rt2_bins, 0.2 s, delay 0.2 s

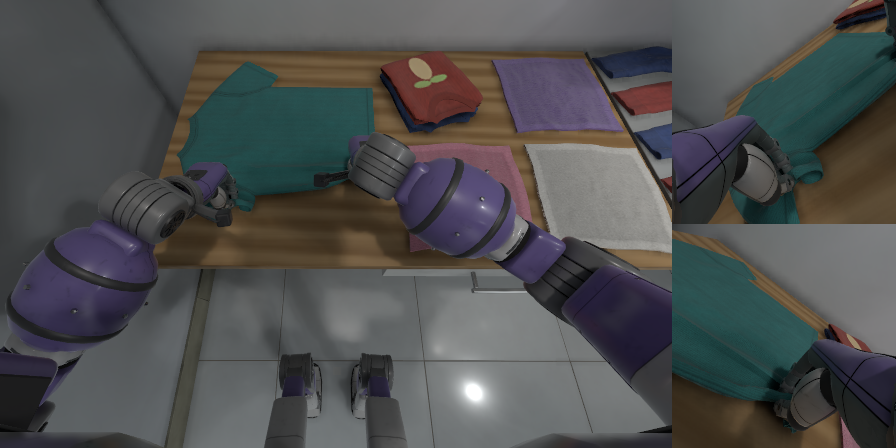R 483 -44 775, 5 0 -100, 100 0 5, 0, tips 16 44 122, 19 58 125, 4 55 123, -13 54 122. L 421 216 775, 5 0 -100, -100 0 -5, 0, tips 17 -45 122, 22 -58 125, 4 -54 124, -12 -52 122. Base. Head 0 66. Camera 154 0 1262, 41 0 -91, 0 -100 0

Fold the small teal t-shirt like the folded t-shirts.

0 130 127 132 128 131 128 255 128 128 128 128 128 128 128 128 128 128 128 128 131 128 135 128 131 128 255 128 128 128 128 128 128 128 128 128 128 128 128 128 128 128 128 128
